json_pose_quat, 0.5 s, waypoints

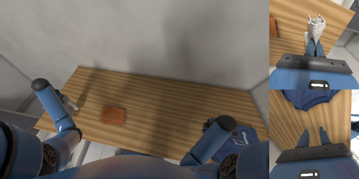R 320 -446 994, 13 -15 -98, -94 28 -17, 38. L 441 544 1037, 5 12 -99, 5 99 12, 9. Base. Head 3 54. Camera 103 4 1712, 58 3 -81, 5 -100 0
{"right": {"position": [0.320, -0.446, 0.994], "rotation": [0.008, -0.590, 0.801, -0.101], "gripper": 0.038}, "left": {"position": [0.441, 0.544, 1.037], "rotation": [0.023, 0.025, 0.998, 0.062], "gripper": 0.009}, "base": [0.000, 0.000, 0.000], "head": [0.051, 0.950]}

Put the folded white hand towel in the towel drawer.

{"right": {"position": [0.319, -0.446, 0.994]}, "left": {"position": [0.304, 0.678, 1.029], "rotation": [0.015, -0.013, 0.997, 0.070], "gripper": 0.005}, "head": [0.050, 0.950]}
